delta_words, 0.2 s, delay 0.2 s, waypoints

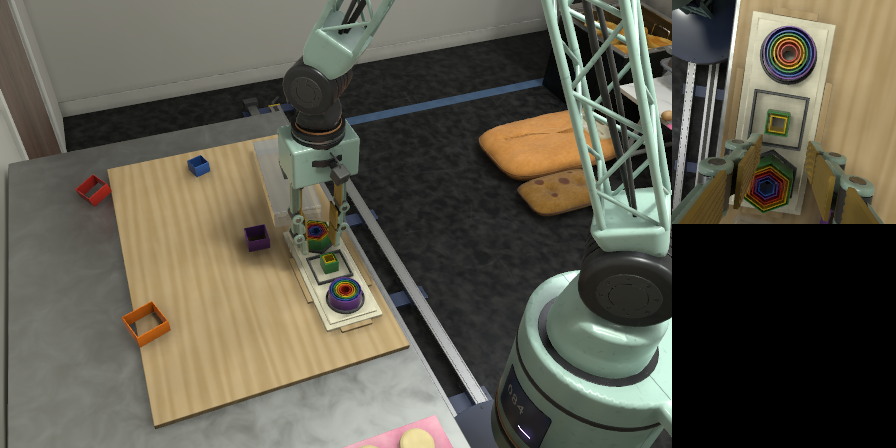R -24 832 854, -1 100 0, -93 0 -38, 52. Base. Camera 925, 1 68 73, 100 -1 0

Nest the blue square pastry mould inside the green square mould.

R left 70 up 5 away 71 ccw 4 B500500500
